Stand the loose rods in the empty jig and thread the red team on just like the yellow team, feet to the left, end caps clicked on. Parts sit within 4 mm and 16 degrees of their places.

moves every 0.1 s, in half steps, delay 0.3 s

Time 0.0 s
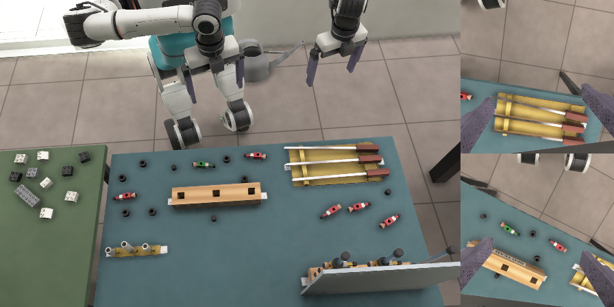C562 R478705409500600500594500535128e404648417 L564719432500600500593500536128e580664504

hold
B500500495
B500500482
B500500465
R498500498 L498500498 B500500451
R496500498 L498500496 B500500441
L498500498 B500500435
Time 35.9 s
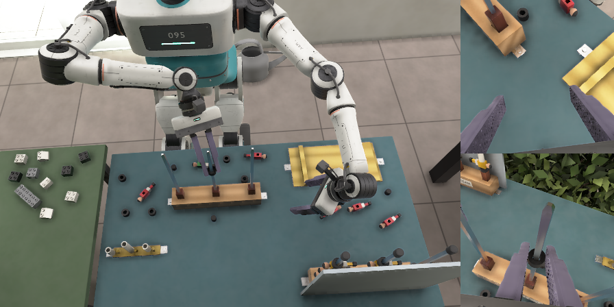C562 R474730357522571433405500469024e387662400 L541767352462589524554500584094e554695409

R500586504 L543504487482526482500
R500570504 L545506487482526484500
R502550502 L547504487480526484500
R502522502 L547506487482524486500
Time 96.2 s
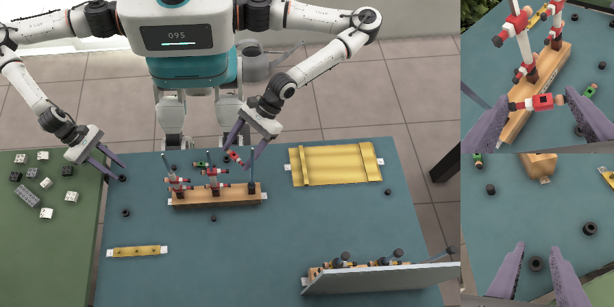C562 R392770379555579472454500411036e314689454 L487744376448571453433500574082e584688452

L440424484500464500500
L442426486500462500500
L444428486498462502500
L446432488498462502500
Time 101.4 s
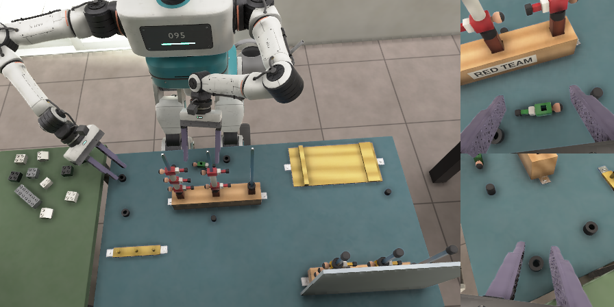C562 R392770379555579472454500411036e314690455 L460770388494579439401500510095e522680397

R500526496 L502524498
R497548494 L504548498
R498552496 L502550500
R500542500500500500463 L500540500500500502460e492522497
R500524500 L500524500500500502460e492510499
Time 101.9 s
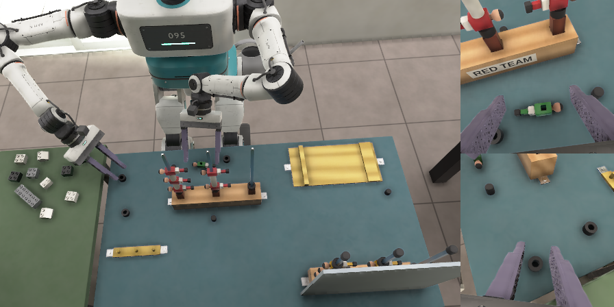C562 R392772378555579472454500411036e314690453 L460772388494579439401500510095e522682396

R500510500 L500510500500500500460e500504498
Le502504500
hold
L500500500500500500490
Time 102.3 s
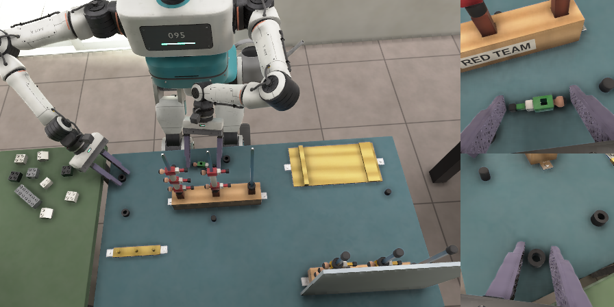C562 R392781378555579472454500411036e315691449 L461781387493579439401499510095e520688396

R500496500 L500494500500500500490
R504470498 L504470498500500500490
R512440495500502500500 L508440495
R529420489500504500500 L517418490500498500500e536432514
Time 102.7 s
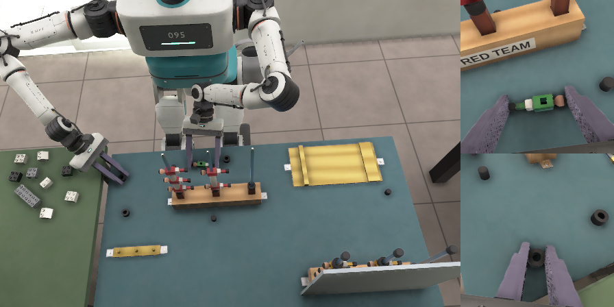C562 R392781378555579472454500411023e315691449 L461781387493579439401500510082e520688396

R544412483500506500500 L526404483500496500500e547418525
R554408480500506500500 L532398480500496500500e558418534
R558408480500506500500 L534398480500494500500e563426542
R560410479500508500500 L536400478500494500500e562432550
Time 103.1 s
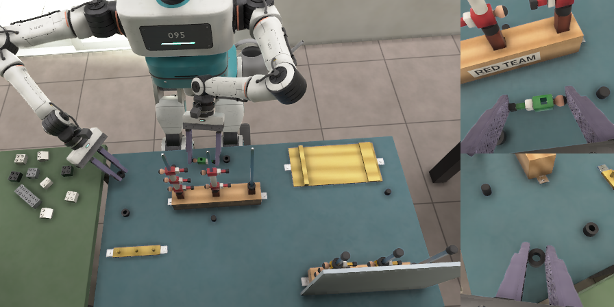C562 R395770377554579471452500412023e314689451 L463769386494579439400499510082e525679397

R560410477500510498500 L536400478500494498500
R558410478500510498500 L536398476500494498500
R558412480500510500500 L536400476500494500500
R560410477500510500500 L540402476500494500500e553466559
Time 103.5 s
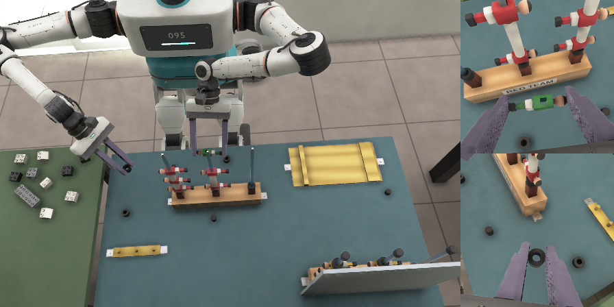C562 R405752373552579469449500414023e317683444 L469750382495579439400499506082e539662406

R560408477500508498500 L543404473500494500500e546472557
R558410478498508498500 L549408471500494500500e544484554
R558412478498510500500 L555412466
R558410478500508500500e557438468 L562420461498496498500
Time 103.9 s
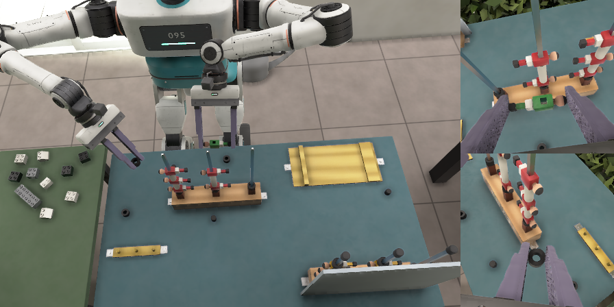C562 R420730367549579464441500419023e324673433 L478724376499579439400499502082e552653419

R558412478500508500500 L568428459498494498500
R554418478500506500500 L566438459
R550432481500506498500 L560452459500496500500
R542458479 L544474463
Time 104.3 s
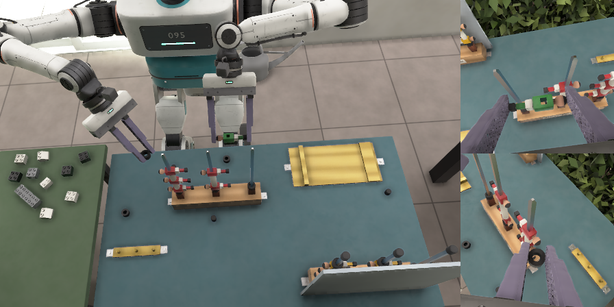C562 R433709362547579461436500423023e335660425 L490705369501579439400499498082e562652430

R530484481498502500500 L527494469
R517496488 L512502481
hold
hold
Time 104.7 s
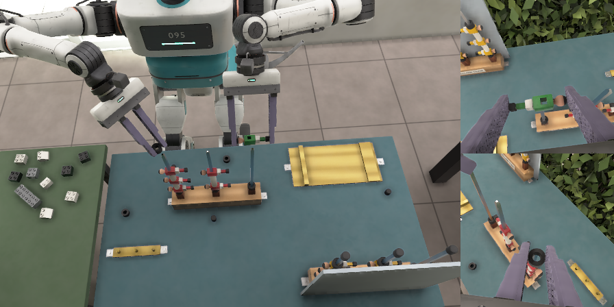C562 R443695358546579459433501426023e347652419 L502694361502579439400499496082e567654434

hold
hold
hold
R498510500 L500510502
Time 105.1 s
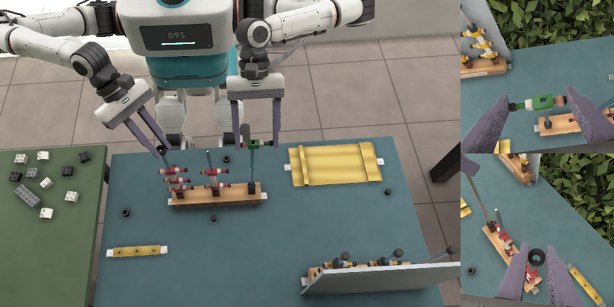C562 R446694356545579458433500426023e349651418 L504694358502579439400500495082e568655434

R498520498 L500520504
R500524498 L500524502500500498500
R500526500 L500526500
R500544502 L500542500500500500500e504508500
R500568502502500500500 L500564500
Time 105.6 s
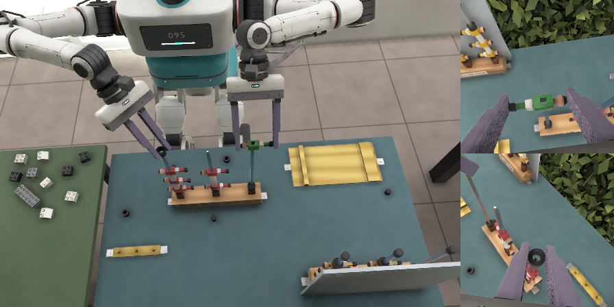C562 R446697356545579458432500426023e349652418 L504697358502579439400500495082e568656434

R500588502504498502500e499522488 L500584500
R500594500 L500600498
R500580502502500504500 L500604498
R500558502 L498604500e502532484
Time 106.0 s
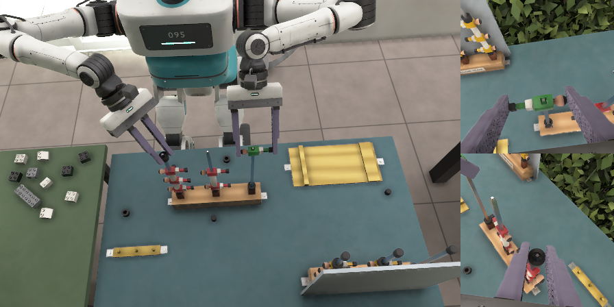C562 R446705356546578458433500426023e347655417 L504706358503579439400500495082e569658434

R500528502502500500500 L498604500
R498506502500500498500 L498604500
R500502500 L500596500
L500582500e494532481
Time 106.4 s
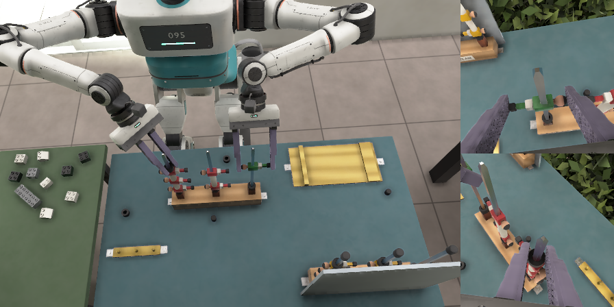C562 R446720356545579459433500426023e348659415 L504729358503579439400500495082e570666430

R500502500 L500562500e497522486
L500544500500500500510e495520488
L500526500e495512492
hold
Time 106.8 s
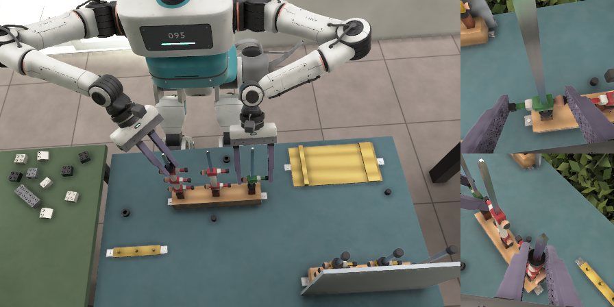C562 R446720356546579459433500426023e347659415 L504750358503579439400500495082e569675425

hold
hold
hold
L500500504
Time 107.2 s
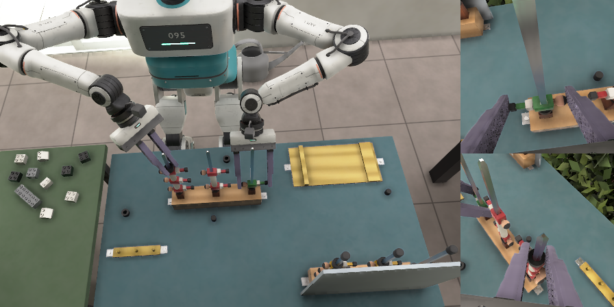C562 R446720356546579459433500426023e347659415 L504756358503579439400500495082e569678424

L499496526
L491492551500496500500
L477498567500486500500
L462514575500474500460e443502436
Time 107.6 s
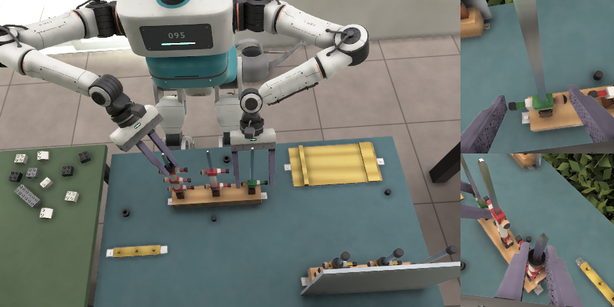C562 R446720356546579459433500426023e347659415 L504756359503579439400500495092e569678424

L455524569500468500460e414508415
L454528561500466500460
L454530557502464500500
L453532553502464500464
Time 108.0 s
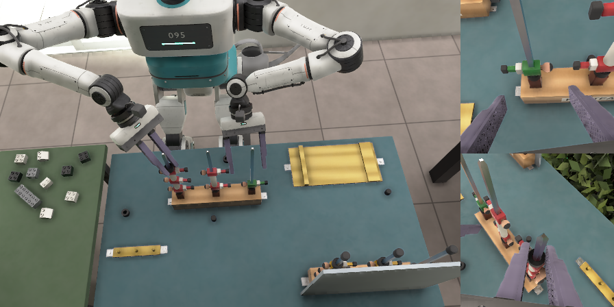C562 R446720356546579459433500426023e347659415 L498757374511579439402500482092e564678418

L453530551500468500500e388540450
L457530547500474500500e395518463
L469530533500482500500e423516478
L482528520500488500500e455524491
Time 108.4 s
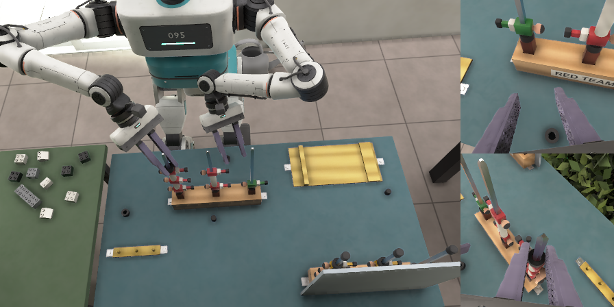C562 R446720356546579459433500426023e347659415 L488764387527579445410500457052e540686401

L493518511e483514496
L498506502e496504500
hold
hold
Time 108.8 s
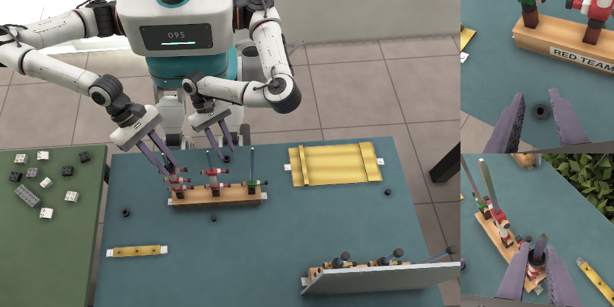C562 R446720356546579459433500426023e347659415 L482769393534578448416500446037e523691396

hold
hold
R500502500500500500514 L502524500
R500500500 L502548500500500502500
L500550500
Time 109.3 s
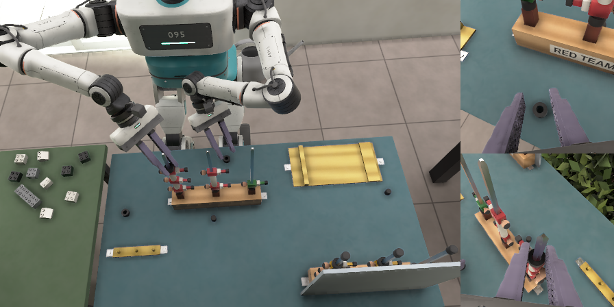C562 R446720356546579459433500426023e347659415 L482770394534579448416500446037e522692396

L500540500502500500463
L500524500
R498498502 L500510500
R479494514
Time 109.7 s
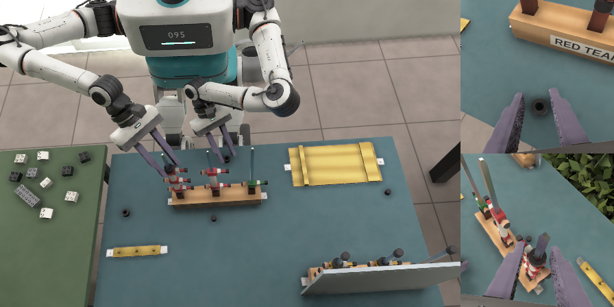C562 R446720356546579459433500426037e347659415 L482778394533579448416500446037e522697396

R459494527
R440518521500504500500
R428548504500508502500 L500496500
R428568488502510500500 L500472496500504500500
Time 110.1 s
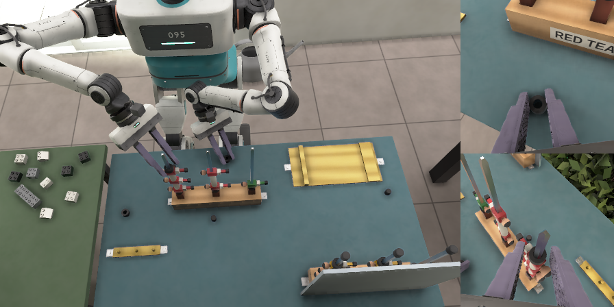C562 R444720357546579459433500426037e345659416 L482781394533579449416500446023e521699396

R433574479502510500500e468536520 L501444490500506500500
R437578475500512502500e475532515 L501422474500514500500e533432505
R439576472500514500500e479536510 L501410458500522500500e550414513
R439578472500514500500e479536510 L503406449500528500500e565414525
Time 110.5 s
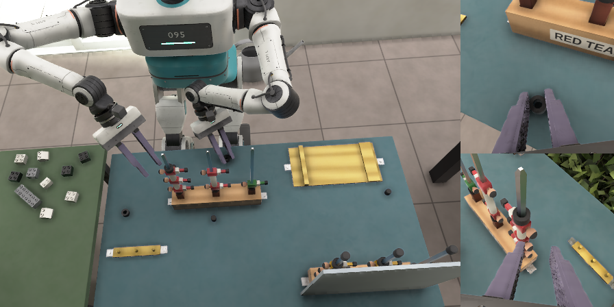C562 R430728359544579456429501429037e334665423 L482779393533579448415500447023e522697396

R439578472500514500500 L505406449498532500500e574422536
R439576472500512500500 L509404455498536500500e586430551
R441574474500512500500 L512404462500538500500e591442563
R447568476498510502500 L515406470500536500500e590454571
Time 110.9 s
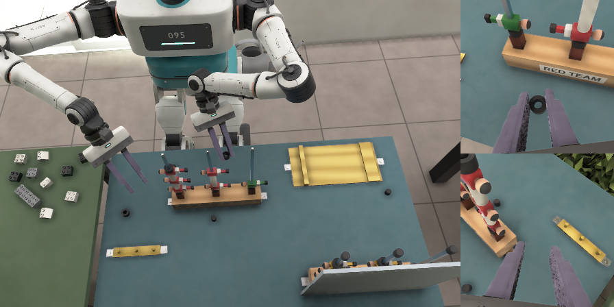C562 R416746353540579453423501437037e329673426 L483760385524580444408500461023e533680399

R453560479498508502500 L517406474500536500500e587466579
R468548487500506500500 L520406478500538500500e581482584
R483536494 L522406478498538500500e571492583
R494520497500502500500 L524404477498538498500
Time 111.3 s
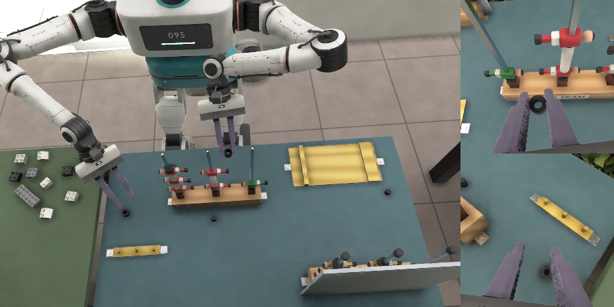C562 R403762348535579449418500443037e327680427 L485738377507579440401499487023e553667412

L526404477500536498500
L529406473500534500500
R500500500 L533410468500532500500
L540426463498528498500
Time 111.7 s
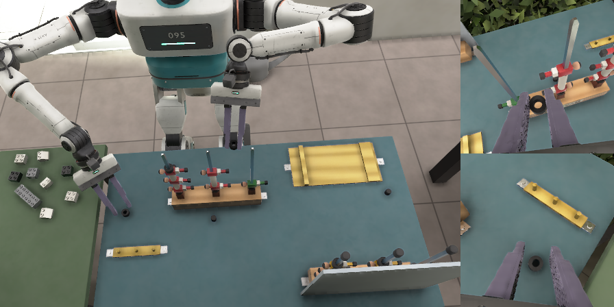C562 R398770346534579449416501446037e326684427 L490717372490579440401499516023e570664430

L542448459498522498500
L530476461500514500500
L514496466500508500500
L504502479
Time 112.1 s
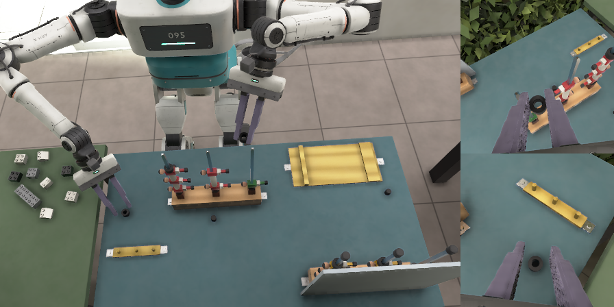C562 R398770346534579448416500446037e326684427 L497698365475579444408499539023e576667439

hold
hold
hold
R500524498 L498510500500500498500
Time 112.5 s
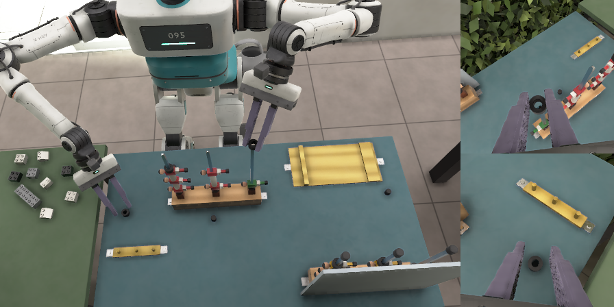C562 R398770346534579448416500446037e326684427 L501695358471579446411499546023e576668438

R498546498 L498520502
R498550498 L498524502e505502508
R498538498500500502463 L500524502
R500522500 L502540500
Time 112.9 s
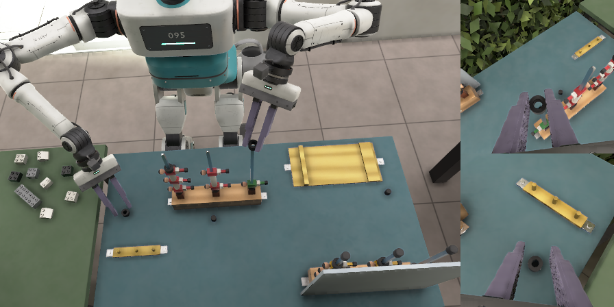C562 R398772346534579448416500446037e327685426 L501695358472579446411500546023e576668438

R500510500 L500564500
L500588500
L502604500
L502612500504500498500
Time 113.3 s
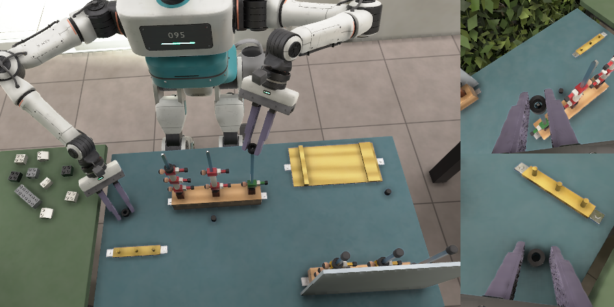C562 R398781345533579449416500446029e328689424 L501701358472579445411500546023e577670439

R500498500 L500612502e504528498
R504474504 L500612502e504528498
R513446511 L502610502e502528496
R533428525 L500602502
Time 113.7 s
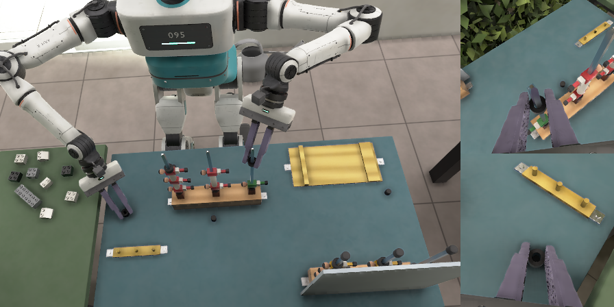C562 R398781345533579448416500446023e328690424 L501720358472579445411500546023e579677440

R548424539500500500500e499470506 L500590502
R555428544e504470500 L502572502504500500500
R555436544e508476495 L502552502
R546450537e509480493 L500524500500500500500
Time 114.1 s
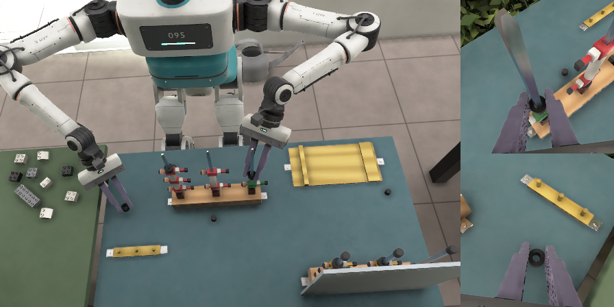C562 R400773347533579448416500446023e327686426 L501740358472579445411501546023e579682439

R535464526e507484493 L500504500498500500500
R520482514e506490495 L502502500
hold
hold
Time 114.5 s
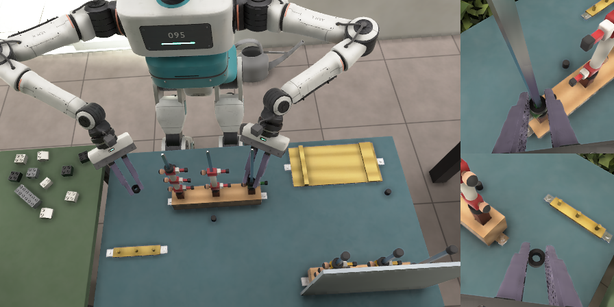C562 R412758357533579448416499446023e328680426 L500751358472579446411500546023e579685438

hold
R515478504 L500500500500500500514
R531454511
R546434517
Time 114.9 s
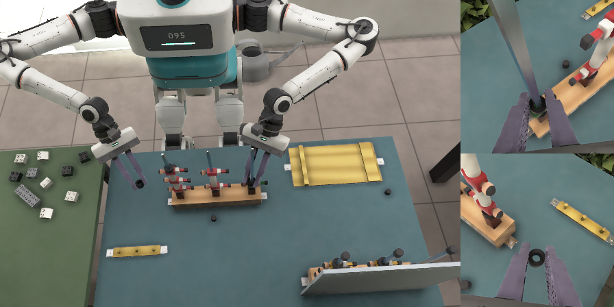C562 R415754359533579448416500446023e328679425 L501751358472579445411500546023e579685439

R554424520e532456478
R558418520e540446478 L500498500
R558418520e540446482 L504498504
R560420516e544446483 L516492522
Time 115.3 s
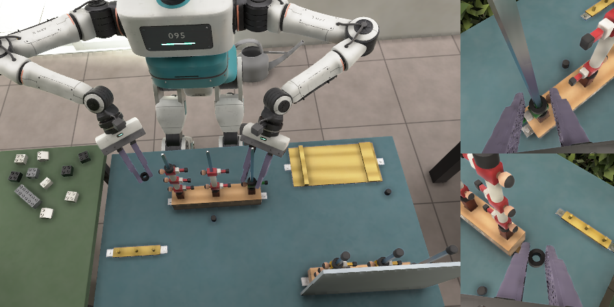C562 R421745361533579448416500446023e331674423 L501751358472579445411500546037e580685439

R564420511 L535488543
R567420509 L567494539498498500500
R569424503 L593504526498494500493
R572428494 L606514511498494500500
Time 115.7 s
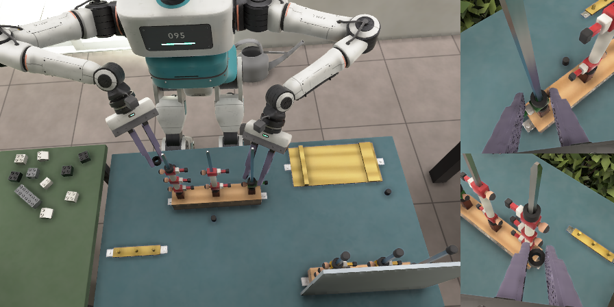C562 R436725366533579448416500446023e340662419 L503750361472579445411500546037e581686442

R575430488 L608518498498494502500
R578436482e577462488 L610518494498492502500
R580442477 L610518492496492500500
R574448474 L608520492496492500500
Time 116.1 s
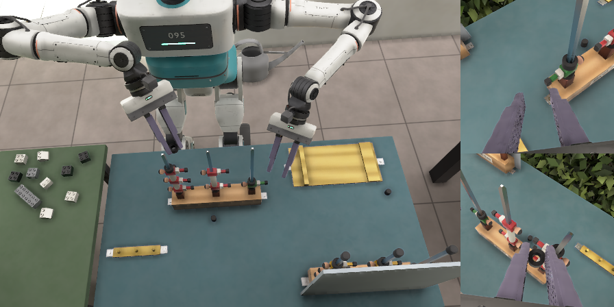C562 R452708366533579449416500446023e354652414 L524751366473578443410500543030e587689462

R564460475 L608520492496492500500
R546480477 L608518492496492500500
R532498478 L610518492496490500500
R517502486 L610518492496490500500e497508510
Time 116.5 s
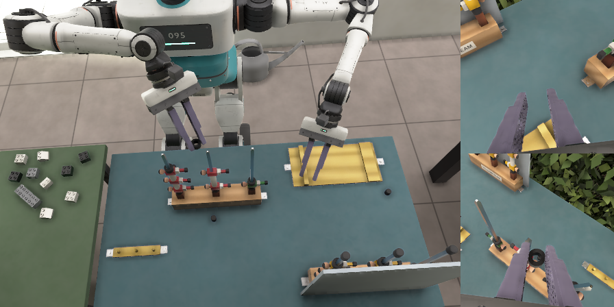C562 R469696360533580449416500446023e371646411 L548756364476576440407500537030e587692474

L608518492496492498500
L608518492496492498500
R498500500 L608520494496492500500
L608520492496492500500
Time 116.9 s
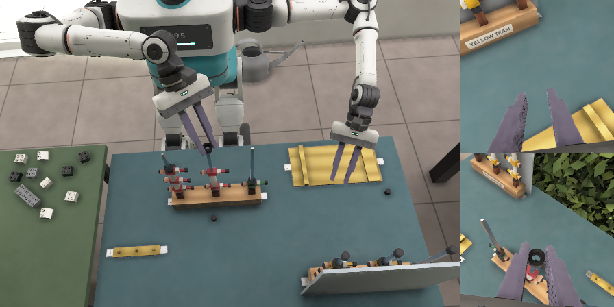C562 R475695357533579449416500446023e379646409 L572760362479574436405500531030e587693479

L606520493498492500500
L600518493498494500500
L588518495498494498500
L564520495
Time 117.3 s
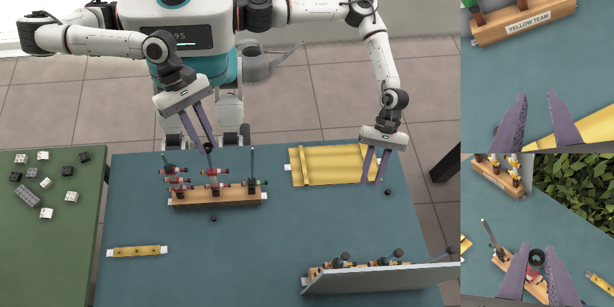C562 R474694357533579448416500446023e379646409 L596764360482572433403500525030e587693475

L540522496
L518514498
L506506499
L502502500498498500500
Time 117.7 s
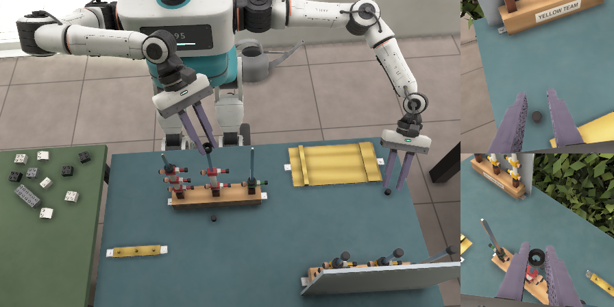C562 R474695357533579448416500446023e379646409 L613768359484571431403500522030e587693466

hold
hold
L498498500
hold
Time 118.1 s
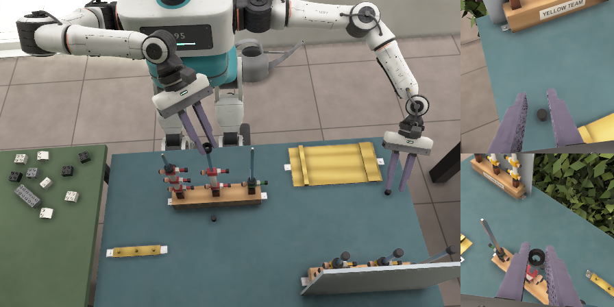C562 R474695357533579448416500446023e379646409 L614769359485570431402500522030e587693464

R500504500 L498514502502500500500e501496492
R500514500 L498540504e498498480
R498522500 L498552502
R498524498 L500550504
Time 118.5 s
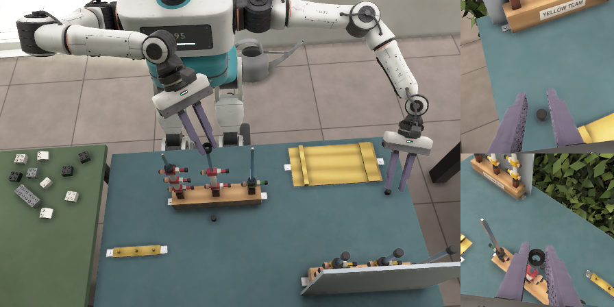C562 R474695357533579448416500446023e379646409 L614769359485570431402500522030e587693464

R500530498 L500534502500498500470
R500546500 L500516500
R500570500
R500590500
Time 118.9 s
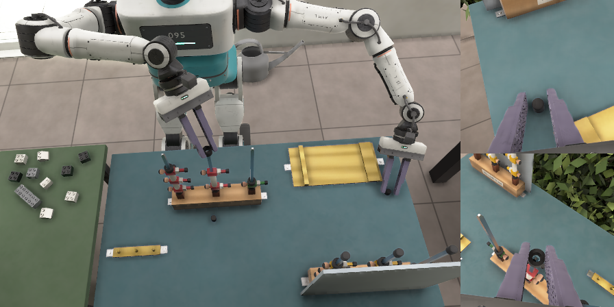C562 R474699357533579448416500446023e379647408 L614780360485571431402500522030e586694459

R500596502
R500588502504500502500e508526485
R500572502 L496486500
R500556502 L492460501
